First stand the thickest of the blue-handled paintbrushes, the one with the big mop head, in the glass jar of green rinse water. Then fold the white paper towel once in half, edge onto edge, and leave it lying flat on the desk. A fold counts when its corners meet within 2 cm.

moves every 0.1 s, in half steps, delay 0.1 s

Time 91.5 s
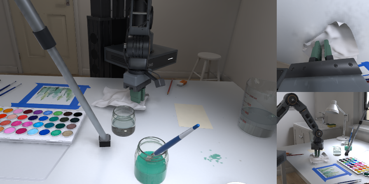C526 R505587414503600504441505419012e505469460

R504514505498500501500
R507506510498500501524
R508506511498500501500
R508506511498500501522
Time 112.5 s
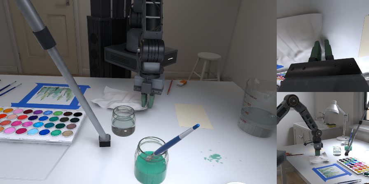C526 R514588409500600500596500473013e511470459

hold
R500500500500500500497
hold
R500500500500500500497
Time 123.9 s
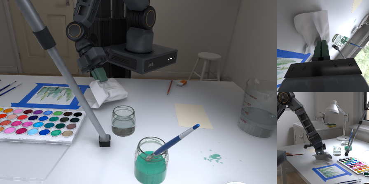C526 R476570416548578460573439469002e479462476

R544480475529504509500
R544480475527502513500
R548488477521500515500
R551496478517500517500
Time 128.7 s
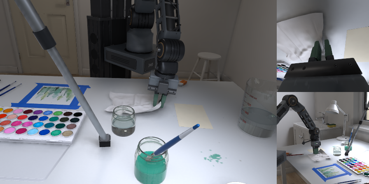C526 R523587409490600501599510489014e518471460

R501476502499500488500
R500470503499500486500
R498474501499500488500
R497484500500508493500
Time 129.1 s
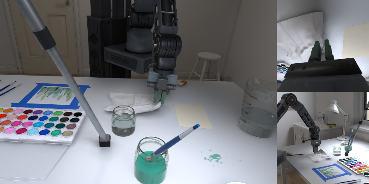C526 R523583409497600500599503489014e516468462

R497492500500516497500
R494494499499528498500
R489490498499540498500
R487488499499546498500
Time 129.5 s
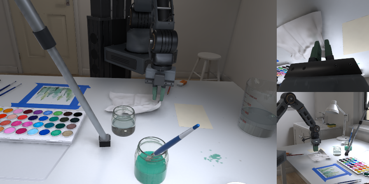C526 R522580409500600500597500477014e515466464

R489490498499548498500
R489490498499550498500
R487488499499550498500
R487488499498550497500
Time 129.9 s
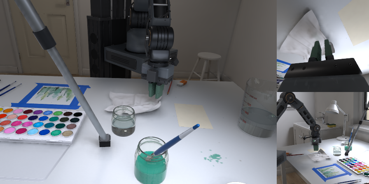C526 R519578409501600498580498440014e513464466

R489488498498550497500
R489490498499548498500
R489490498499544498500
R492496499499538498500
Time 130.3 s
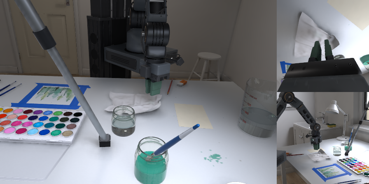C526 R517575409502600496556496417014e511463467

R493506500499530498500
R496526501500518500500
R497546500500508500500
R500552500
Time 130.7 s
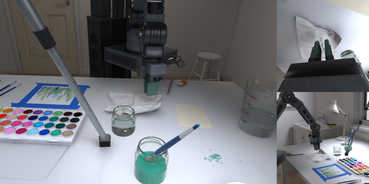C526 R516577409502600495536495407014e511463466

R500544500
R500532500
R500526500500500500510
R502516496
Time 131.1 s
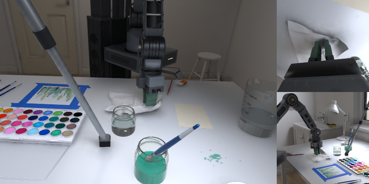C526 R515587409502600495535495406014e511469461

R504506492503500500522
R505508486504498502500
R507508485503498500533
R506508488
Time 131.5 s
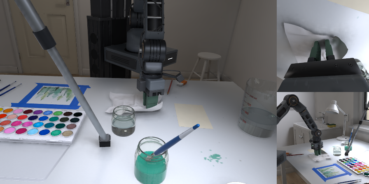C526 R516588407501600497535497407021e512471459

R505508489501500502529
R503508490
R506508491502500499523
R506508491
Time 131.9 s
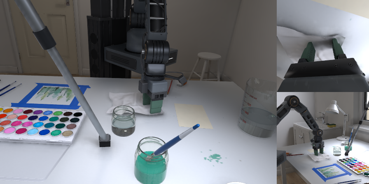C526 R517588404500600498535498407061e513473457

R506508491500500500517
R505508489
R505508489500500500515
R506506488
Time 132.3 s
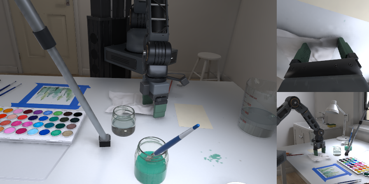C526 R518588402500600500535500406083e513474456

R505506489
R506506491
hold
R500488497
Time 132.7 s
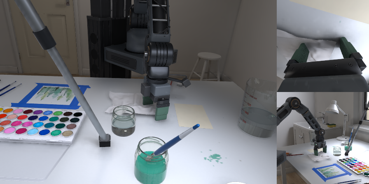C526 R519588400500600500535500406094e514475455

R500466497496500498495
R503454500497492500500
R504460502500480500500
R506470501500466500500
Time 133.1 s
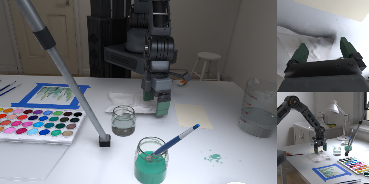C526 R519581399500600499540499408094e513471459

R505478504500454500500
R509480506500444500495
R509480506501440502500
R509480506501438502495
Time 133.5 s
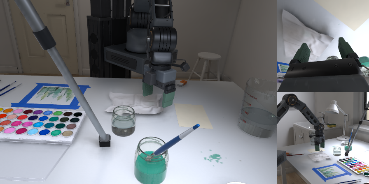C526 R521576400501600499570499429084e514468462

R509480506500440500500
R509482506500446500495
R508486504501452502500
R507488502501460502495
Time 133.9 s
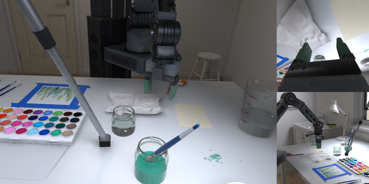C526 R523573401500600500592499461074e514466463

R506488501500468500500
R504492502500476500495
R501496502500484500500
R501498502500490500495
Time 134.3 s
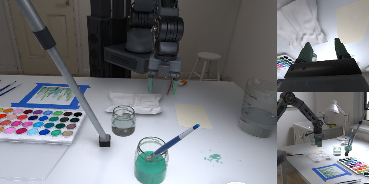C526 R524570402500600500599500485064e515465465

R500498500
R500500500500500500495
hold
R500500500500500500495
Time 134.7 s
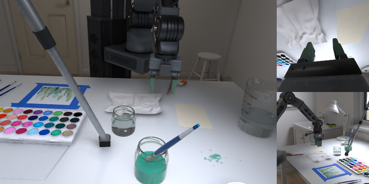C526 R524570402500600500599500490054e515465465

hold
R500500500500500500495
hold
R500500500500502500495
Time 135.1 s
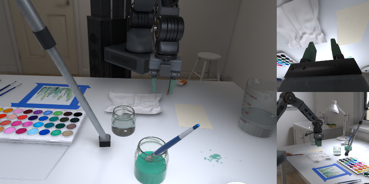C526 R524570402500600500599500490044e515465465

hold
R500500500500500500495
hold
R500502500500498503495
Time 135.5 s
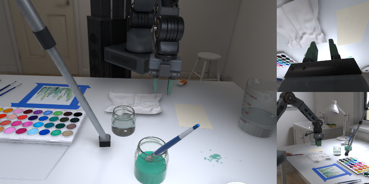C526 R524570402500600500599500489034e515465465

R503506500501498512500
R507512500501496522495
R510518500501492532500
R511522502502492536500
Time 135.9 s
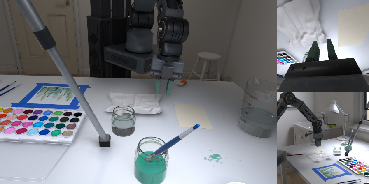C526 R525571402491600500599509491024e517466464

R511522502502492536500
R510520503500492534500
R508518501501492532500
R506518501500494527497
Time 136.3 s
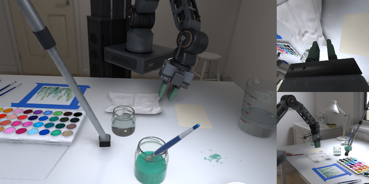C526 R527576402465594500594535498024e525472461

R497524500500496517497
R490528503500498507497
R486528501500498503497
R486526501
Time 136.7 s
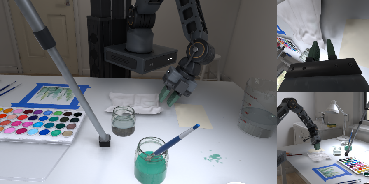C526 R526582402452588499588548501021e529477457

R488522501
R491516501
R496508501
hold
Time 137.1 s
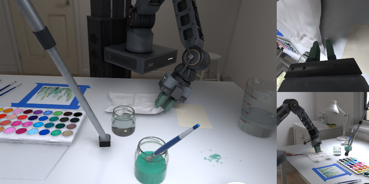C526 R524586402452588499588548501021e529479456

hold
R500500500500500500495
R497500500
hold
R494502499
R494504499500500500495
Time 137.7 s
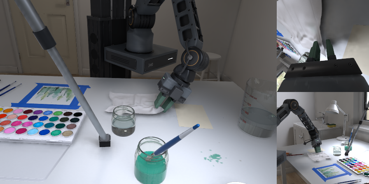C526 R523586402452588499588548501016e529479456

R496504501
R496502501500500500497
R496502501
R497502500500500500497
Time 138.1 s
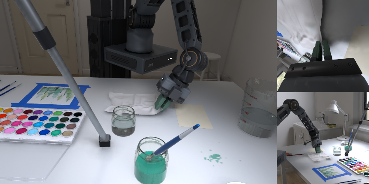C526 R522587402452588499588548501008e528479455

hold
R500502500500502500497
hold
R500500500500500500500
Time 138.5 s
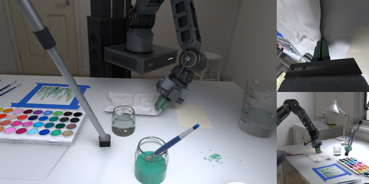C526 R522587402452588499588548501002e528480455

R500500500500500500505
hold
hold
hold
hold
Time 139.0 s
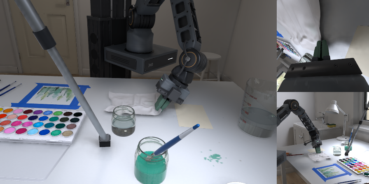C526 R522587402452588500588548501002e528480455

hold
R497492500500500490500
R497484500500500480500
R493476500502500472500
R490474500502500466500
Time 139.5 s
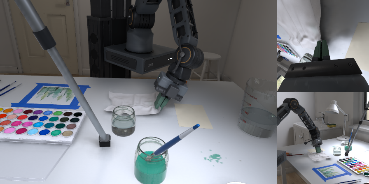C526 R522585402461592500592539501002e526477456

R486472498501500464500
R483470500501500464500
R483470500501500464500
R480470500501502464500
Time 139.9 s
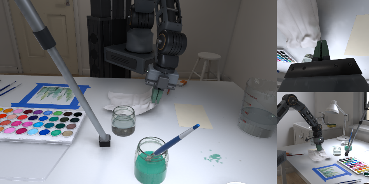C526 R518579403487599500599513501002e517470460

R476468501501502464500
R468468501500500463500
R463468500500500463500
R460470500500502463500
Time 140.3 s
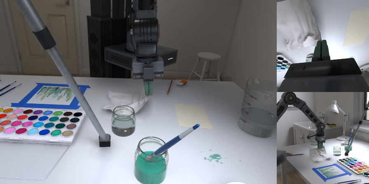C526 R512572403514599500599486500002e508465464

R456478500500502466500
R448488501502502469500
R447494502500502470500
R448498501500502473500
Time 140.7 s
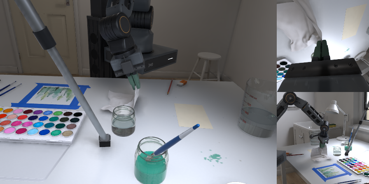C526 R502567403539592500592461498002e497465465

R451506501499502476500
R455514503500502480500
R464514502501500484500
R474510502501500487500
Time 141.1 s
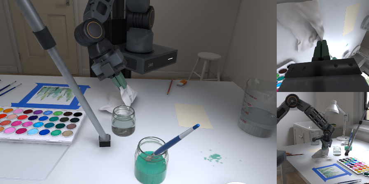C526 R492569404554584498584446497002e488469463

R486506501
hold
R500500500
hold
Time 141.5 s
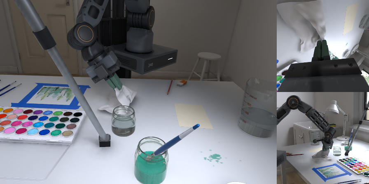C526 R489570404558582498582442497002e484472461

hold
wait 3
R491506501500502493500
R480512503499504486500
R472516503500506483500
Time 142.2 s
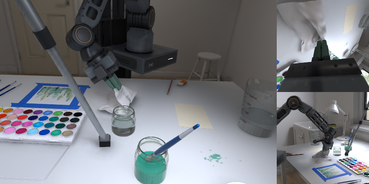C526 R488571404561580498579439496002e483473461

R472518503498506484500
R477518502499506486500
R480516503499506486500
R484516502499506486500
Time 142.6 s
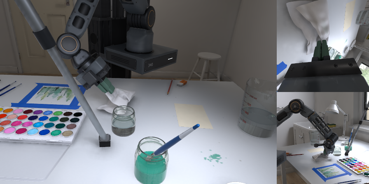C526 R482575405569572494571430493002e477478459

R485516503498506487500
R488514504499506488500
R491510501499504491500
R496506501
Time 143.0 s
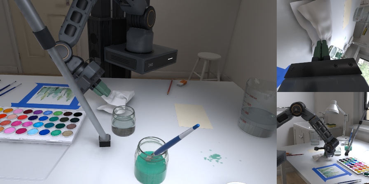C526 R479578405576564490564423491002e471484458

hold
hold
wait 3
R497510500501502502500
R493520498502502506500
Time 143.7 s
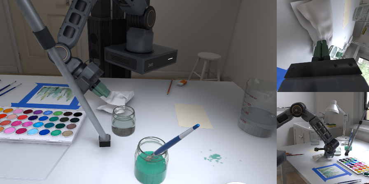C526 R479578405576564490564423491002e471484458

R492522499501502509500
R493518500501502509500
R496514501501502509500
R497512500501500509500
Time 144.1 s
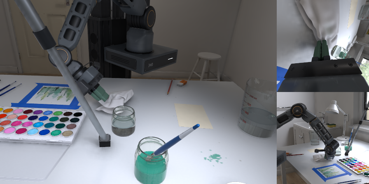C526 R477583405572569489568427489002e471485458

hold
R499502498500500503500
hold
hold
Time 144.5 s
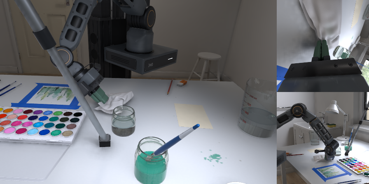C526 R477584405569571490570430489002e472485457

hold
hold
R500500500500500500510
hold
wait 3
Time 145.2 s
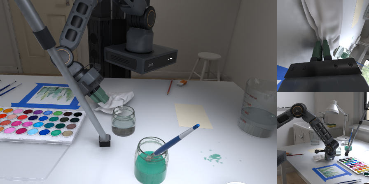C526 R477584405569571490571430489011e472485457

hold
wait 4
R494494502
R485486503
R480476503501500502528
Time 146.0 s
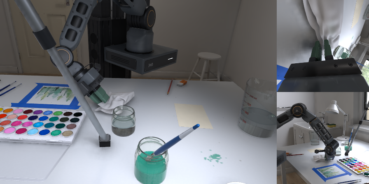C526 R476583405569571490571430489012e471485458

R481472501502500506500
R482462503501500514500
R482450503503502525500
R492454503506510528540
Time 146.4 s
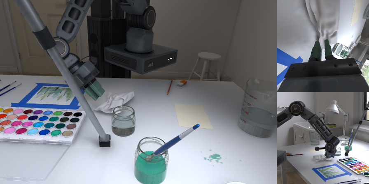C526 R472576406563577490576436488022e473477462

R511472505509526526540
R524488505511540522540
R529494506511546519540
R531498505511546519540
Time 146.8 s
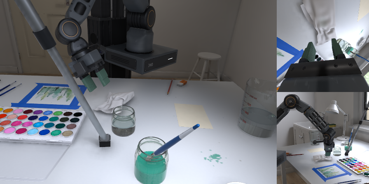C526 R474571407547587486582451470054e480469467

R532498504511546519500
R534498505511548519500
R532496506511548519500
R531498505512548516500
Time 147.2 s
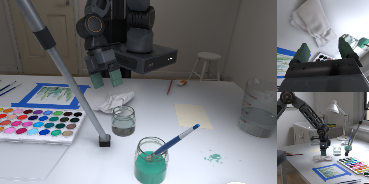C526 R481570408528594480571466439090e489462471

R530502503511548512500
R528504504513550508500
R526504506515550504500
R526506506517550503500
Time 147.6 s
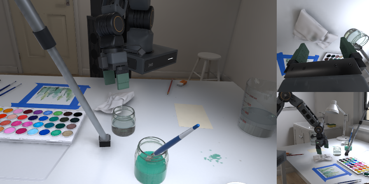C526 R488571409510598483543480412094e497459472

R525508504515550504500
R525506504515550504500
R525506504514548502500
R522506503512542503500
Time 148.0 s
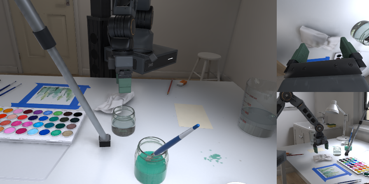C526 R493572410503600492508492401094e501461470

R518504504511536502500
R514502502508526501500
R508502501506518501500
R506502501503510500500
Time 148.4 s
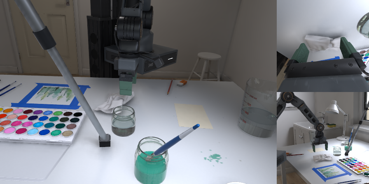C526 R497573410500600499484499401094e502462468

R503500500500504500500
hold
hold
R497500500499490498495
